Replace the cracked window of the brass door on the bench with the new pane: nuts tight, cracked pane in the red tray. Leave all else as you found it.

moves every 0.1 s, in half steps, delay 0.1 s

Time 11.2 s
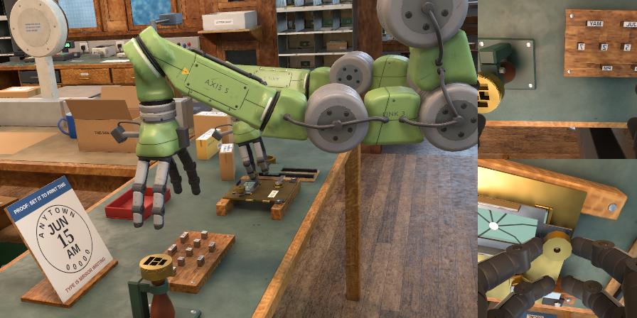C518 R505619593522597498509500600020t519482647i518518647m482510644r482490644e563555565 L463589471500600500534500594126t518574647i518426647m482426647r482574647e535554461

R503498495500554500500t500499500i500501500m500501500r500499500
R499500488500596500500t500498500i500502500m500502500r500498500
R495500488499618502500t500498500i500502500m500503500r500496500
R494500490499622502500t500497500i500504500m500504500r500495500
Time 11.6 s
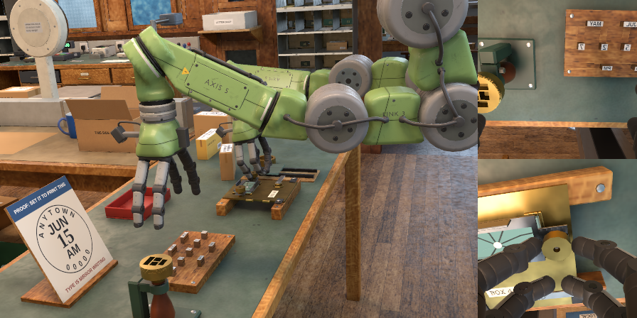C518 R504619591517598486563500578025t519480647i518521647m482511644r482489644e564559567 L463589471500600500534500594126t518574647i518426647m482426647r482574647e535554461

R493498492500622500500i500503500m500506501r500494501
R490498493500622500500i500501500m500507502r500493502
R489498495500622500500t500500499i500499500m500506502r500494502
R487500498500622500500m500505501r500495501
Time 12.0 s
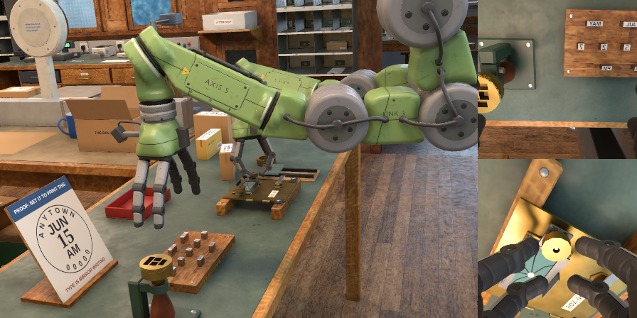C518 R501619589500598478600500500029t519477647i518523647m482518646r482482646e569569567 L463589471500600500534500594126t518574647i518426647m482426647r482574647e535554461

R487500503500622500500m500503501r500497501
R488500505500622500500
R491498509500620500500
R493498510500620500500m500501500r500499500
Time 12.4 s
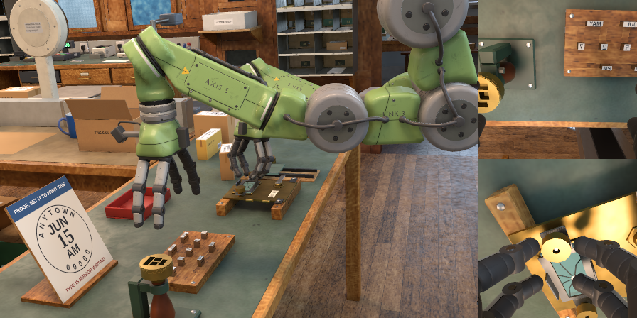C518 R498619591483598486564500423028t519478646i518522647m482521647r482479646e574578564 L463589471500600500534500594126t518574647i518426647m482426647r482574647e535554461

R496498512500622500500
R500498513499624502500
R502498514499622502500
R504498513500622500500
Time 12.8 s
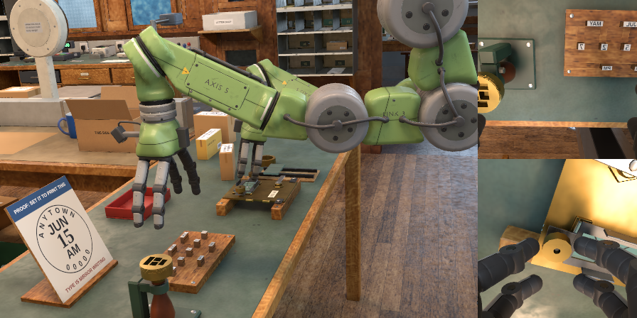C518 R498619594478597504481500402028t519478646i518522647m482522646r482478646e577584560 L463589471500600500534500594126t518574647i518426647m482426647r482574647e535554461

R507498513500622500500
R511500510500622500500
R512498508500622500500
R513498504500622500500
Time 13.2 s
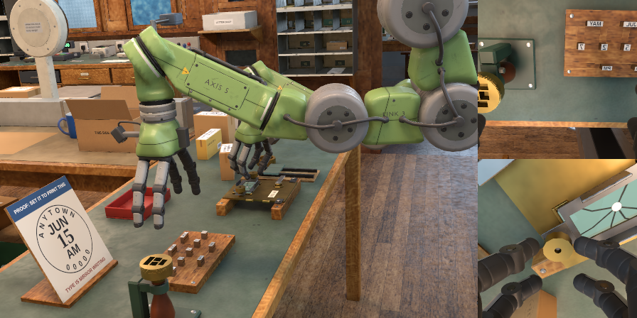C518 R500619597489597520412500453028t519478646i518522647m482522646r482478646e574584559 L463589471500600500534500594126t518574647i518426647m482426647r482574647e535554461

R516498504500622500500
R516500499500622500500
R515498496500622500500
R514498494500622500500
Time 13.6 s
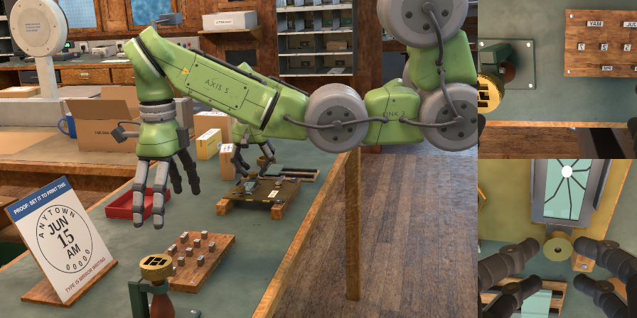C518 R503619597509597520408500540028t519478646i518522647m482522646r482478646e567582561 L463589471500600500534500594126t518574647i518426647m482426647r482574647e535554461

R513498493500620500500
R511498492500612500500
R508498493500572500500
hold
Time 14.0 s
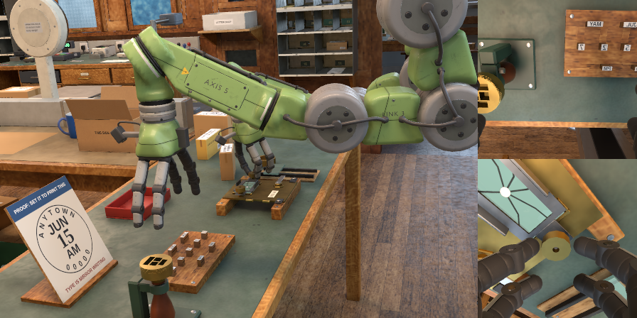C518 R505619595521597509459500591028t519478646i518522647m482522646r482478646e563574563 L463589471500600500534500594126t518574647i518426647m482426647r482574647e535554461

hold
hold
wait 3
R503496499
hold
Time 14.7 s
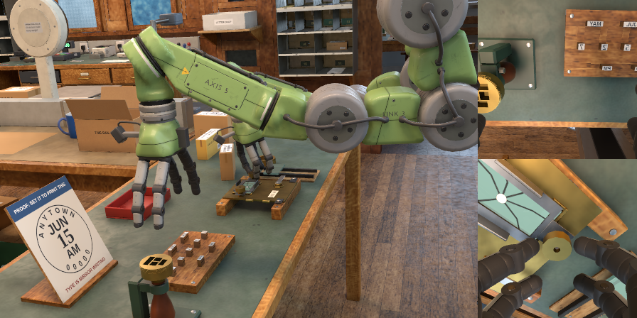C518 R505619595521597509461500592028t519478646i518522647m482522646r482478646e563574563 L463589471500600500534500594126t518574647i518426647m482426647r482574647e535554461

hold
hold
R502500501500498500500t500505500i500494500m500495500r500505500
R501502503500486500500
R499502506500446500500e511504492
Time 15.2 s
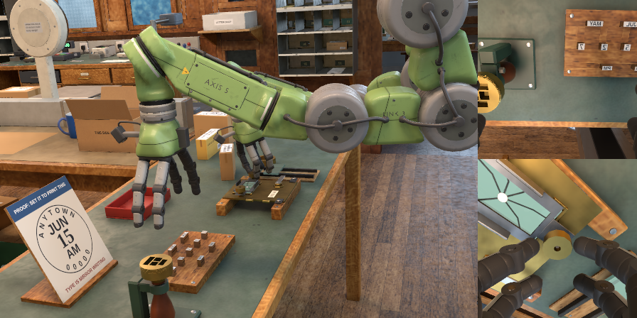C518 R505619595521597509459500591024t519480646i518520647m482520646r482480646e563574563 L463589471500600500534500594126t518574647i518426647m482426647r482574647e535554461

R496500509500404500500t500503499i500494498m500496499r500504499
R494500508500384500500t500512495i500482492m500485494r500515494
R490498506500378500500t500520491i500472485m500474487r500526487
R489498504499378502500t500521491i500469484m500475487r500525487
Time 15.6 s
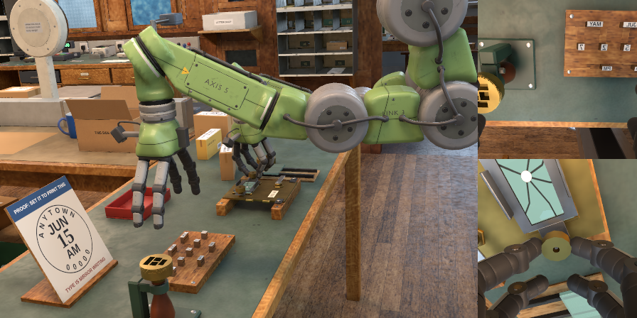C518 R504619597512597519416500554019t519482646i518517647m482514645r482486645e567576561 L463589471500600500534500594126t518574647i518426647m482426647r482574647e535554461

R488498501499378502500t500521491i500469484m500483491r500517491
R488496496500380500500t500520492i500471486m500485493r500515493
R490496493500380500500t500518492i500472487m500487494r500513494
R491498491500378500500t500516493i500474488m500488495r500512495
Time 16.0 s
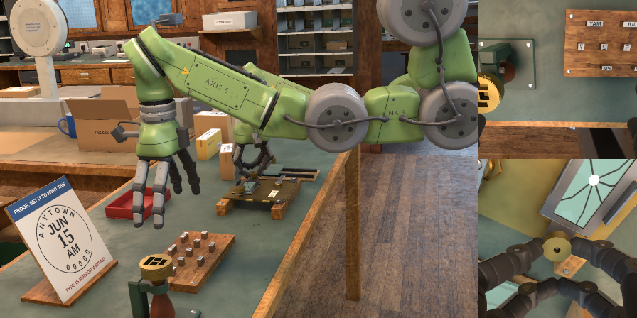C518 R500619597493598521405500469017t519484646i518517646m482505642r482495641e574579559 L463589471500600500534500594126t518574647i518426647m482426647r482574647e535553461

R492498489500378500500t500514494i500476490m500491496r500509496
R496498487500378500500t500513495i500479491m500493497r500507497
R500498487500378500500t499511496i500481493m500495498r500505498
R503498486500380500500t499510496i500482493m500496498r500504498
